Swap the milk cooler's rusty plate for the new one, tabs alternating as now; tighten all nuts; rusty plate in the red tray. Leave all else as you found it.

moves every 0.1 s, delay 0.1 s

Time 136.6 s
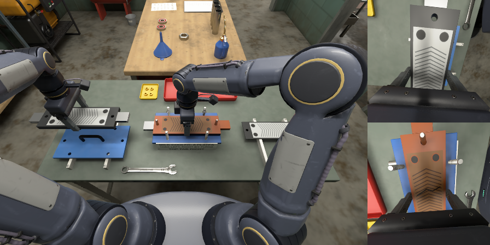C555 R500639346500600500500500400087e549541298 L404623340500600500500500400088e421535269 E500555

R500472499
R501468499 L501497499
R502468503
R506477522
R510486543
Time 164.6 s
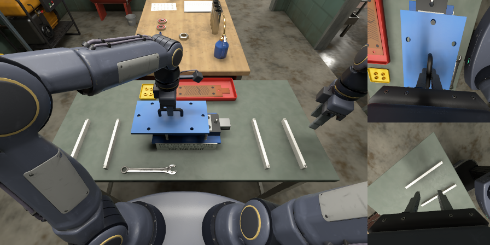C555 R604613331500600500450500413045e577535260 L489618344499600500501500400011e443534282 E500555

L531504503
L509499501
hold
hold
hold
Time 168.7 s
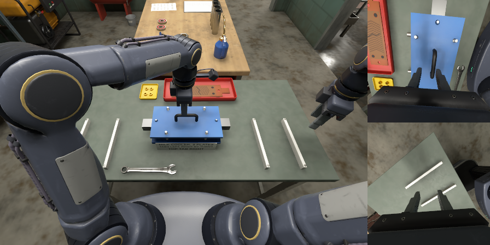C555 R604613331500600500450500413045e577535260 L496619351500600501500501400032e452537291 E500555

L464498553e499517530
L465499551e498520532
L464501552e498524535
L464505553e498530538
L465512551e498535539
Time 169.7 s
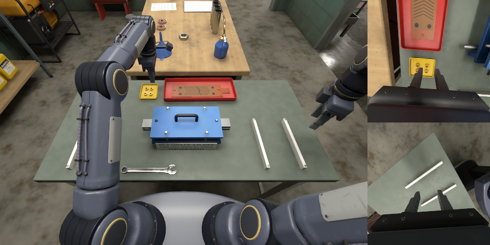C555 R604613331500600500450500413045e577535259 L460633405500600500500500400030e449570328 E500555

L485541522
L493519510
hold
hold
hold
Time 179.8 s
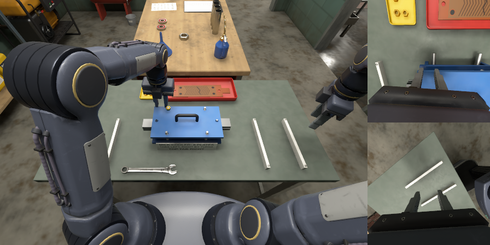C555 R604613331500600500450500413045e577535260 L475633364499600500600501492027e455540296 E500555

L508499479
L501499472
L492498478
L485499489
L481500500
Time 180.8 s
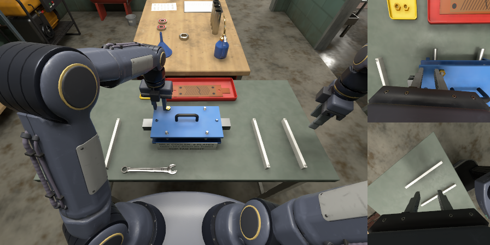C555 R604613331500600500450500413045e577535260 L473632362500600499600500492028e453539295 E500555

L521499499
L517499487
L509499481
L507499481
L504498492
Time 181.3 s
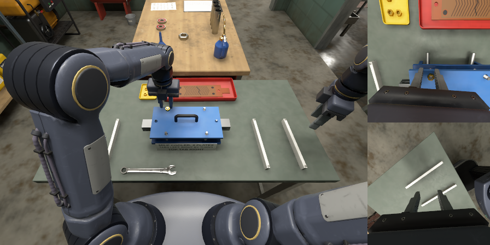C555 R604613330500600500450500413045e577535259 L479633361500600501600500492028e456539293 E500555

L503500498
hold
hold
hold
hold
hold
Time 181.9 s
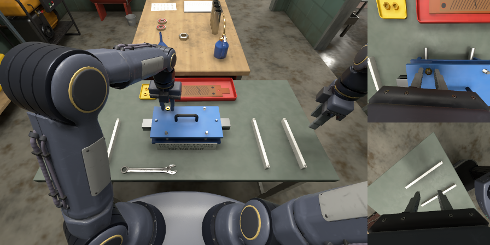C555 R604613331500600500450500413045e577535260 L481632360500600500600500492028e456539294 E500555

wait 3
L499500500500485500500
L499500500500469500500
L500499499500463500500e515500496
L500499499500463500500
L499499499500463500500
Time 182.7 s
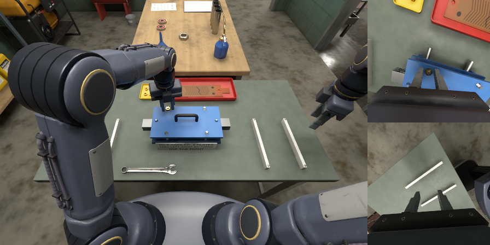C555 R604613331500600500450500413045e577535260 L481632360500600500596500529028e460539293 E500555

L499499499500466499472
L499499499501479499500
L499500499
hold
hold
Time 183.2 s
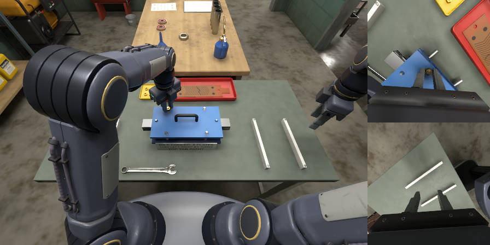C555 R604613331500600500450500413045e577535260 L481632360500600500572499569017e464539291 E500555

hold
L499500499500500500500
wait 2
L499500499500521500500
L499500499500542500500
L499500499500550501500
L500500499500549501500
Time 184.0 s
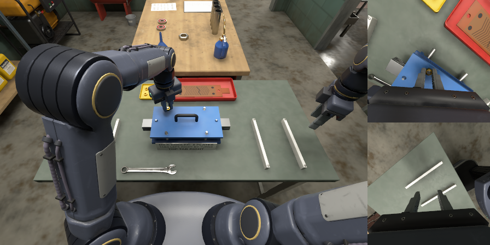C555 R604613331500600500450500413045e577535260 L481632360500600500590499544016e461539292 E500555

L500500499500549500500
L500500499500551500500e489502505
L500500499500550500500
L500500499500549500500
L500500499500549500500
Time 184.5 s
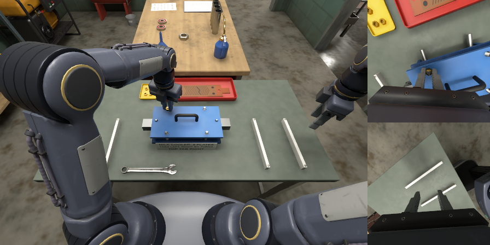C555 R604613331500600500450500413045e577535260 L481632360500600500588500453016e453539295 E500555

L500500499500549500500
L500500499500549500500
L500500499500550500500
L500500499500550500500
L500500499500546500500
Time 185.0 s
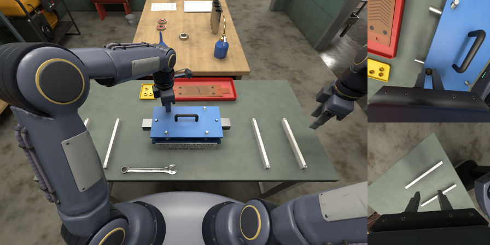C555 R604613331500600500450500413045e577535260 L481632360500600500515500401016e446541298 E500555

L500500499500529500500
L500500499500511500500
hold
hold
L500500499500500500512
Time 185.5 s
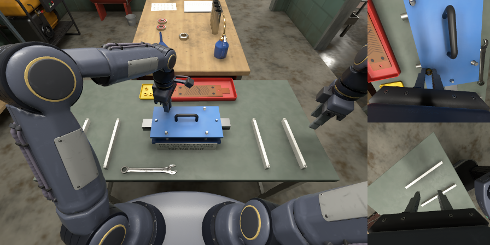C555 R604613331500600500450500413045e577535260 L481632360500600500471500404016e443541299 E500555

hold
hold
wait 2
L499499499
L499498499
L499490499
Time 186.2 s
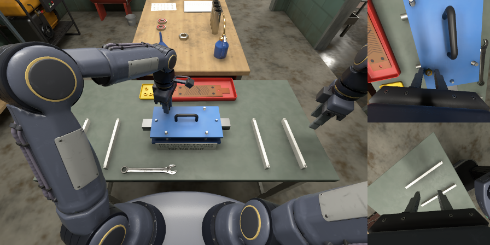C555 R604613331500600500450500413045e577535260 L481632360500600500471500404028e443542299 E500555

L497483502
L488482518501497500503
L478487536500494500500
L471494546500492500500
L469500549500492500500
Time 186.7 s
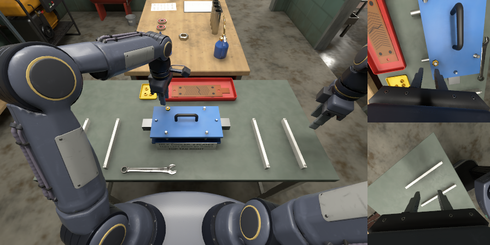C555 R604613331500600500450500413045e577535260 L476626368500600500475500403028e442543302 E500555

L469508548500491500500e505525532
L471516546501491500500
L474526542501492500500
L477536537501493500500
L480544532501493500500
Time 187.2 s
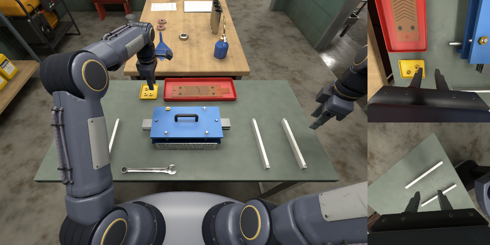C555 R604613331500600500450500413045e577535260 L461632394500600500491500400031e444558319 E500555

L483546526501494500500
L491529514501496500500
hold
L500499499
hold
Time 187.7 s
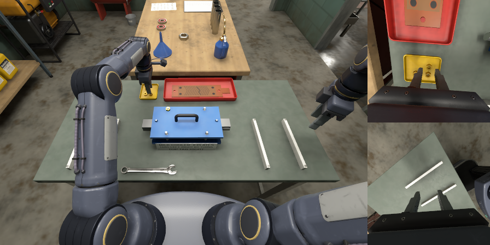C555 R604613331500600500450500413045e577535259 L454650405500600500500500400031e443572329 E500555

hold
hold
hold
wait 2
L500508499500500500496
L500516499
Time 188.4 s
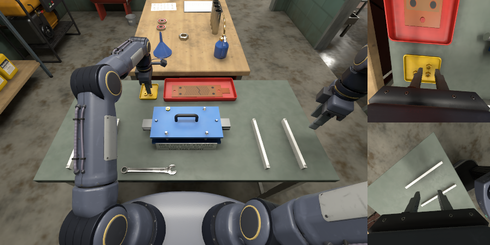C555 R604613331500600500450500413045e577535259 L454650405500600500500500400031e443572329 E500555

L499517499500499500500
L499513499
L499508499500500500500
L499504499
hold
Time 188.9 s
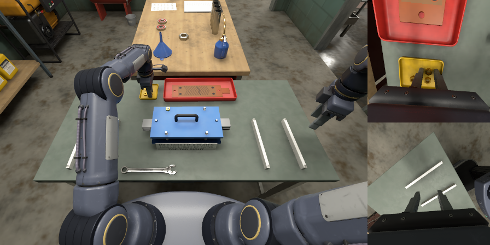C555 R604613331500600500450500413045e577535259 L454657405500600500500500400027e443575330 E500555

L500500499500500500473
hold
hold
hold
hold
hold
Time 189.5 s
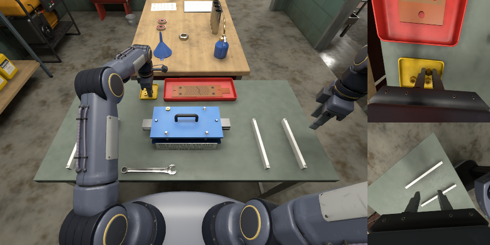C555 R604613331500600500450500413045e577535259 L454658405500600500500500400016e443575331 E500555

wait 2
L499490499
L501480497500497500500
L509465489500482500500
L517454479500465500500
L521447474500457500500
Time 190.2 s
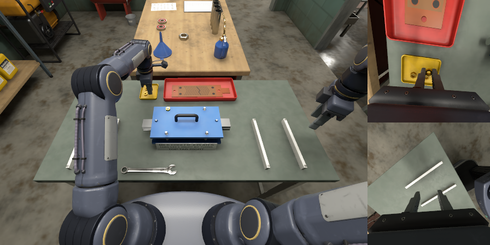C555 R604613331500600500450500413045e577535259 L456650403500600500512500401016e444570328 E500555

L522449472500456500500
L524455471500455500500
L527460467499453499500
L530469463499452499500
L534477459500451500500
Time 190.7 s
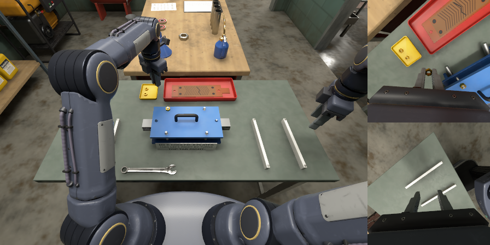C555 R604613331500600500450500413045e577535260 L469624388500600500582500442016e451551312 E500555

L536488457500452500500e522479466
L538494455499452499500
L539498454499453499500
L539499453500453500500
L539499453500452500500
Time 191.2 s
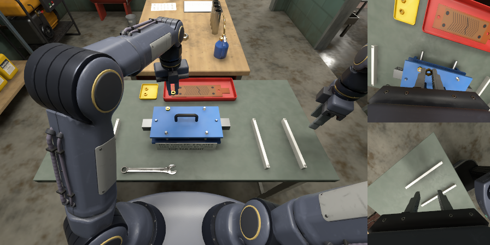C555 R604613331500600500450500413045e577535260 L489617365500600500596500528016e462540294 E500555

L539499453500453500500
L538499454500454500500
L538501454500454499500
L534509459500459499500e524501470
L527516467500466500500
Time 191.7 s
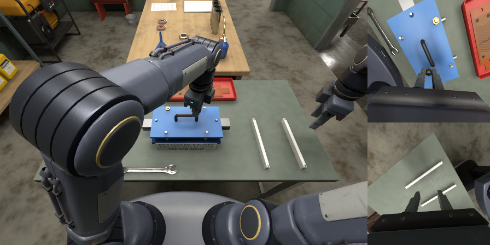C555 R604613331500600500450500413045e577535260 L511618340500600500540500592016e473536275 E500555

L514512481500480500500
L504504493
hold
hold
hold
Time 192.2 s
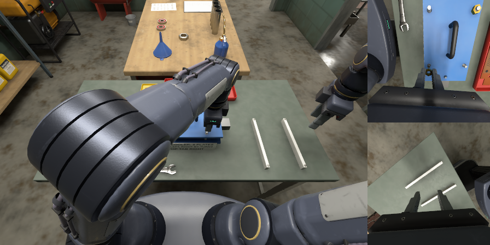C555 R604613331500600500450500413045e577535260 L518622331500600500508500600016e479537268 E500555

hold
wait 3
L499507499
L499514499
L499514499
L499510499
